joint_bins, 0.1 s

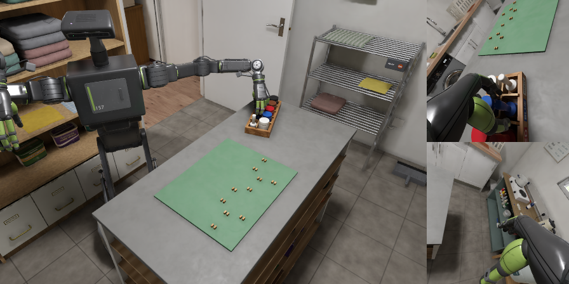R joints 125 64 -80 113 -88 97 -130, 410 -270 381, 0 0 -100, 100 0 0, 96, tips 15 -12 123, 21 106 124, 4 106 125, -13 107 122, -28 104 102. L joints 111 128 -96 69 108 -82 -70, 110 712 90, 0 1 -100, -98 18 0, 48, tips 15 -13 125, 24 -77 126, 6 -77 126, -10 -40 66, -21 -39 60. Torso joints 422. Base. Camera 1272 53 908, -74 26 -62, 34 94 0

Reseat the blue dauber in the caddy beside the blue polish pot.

128 128 128 128 128 128 128 255 128 128 128 128 128 128 128 128 128 128 128 128 128 128 128 128 128 128 128 128 128 128 108 128 126 128 128 130 128 128 130 128 128 128 128 128 128 128 128 128 128 128
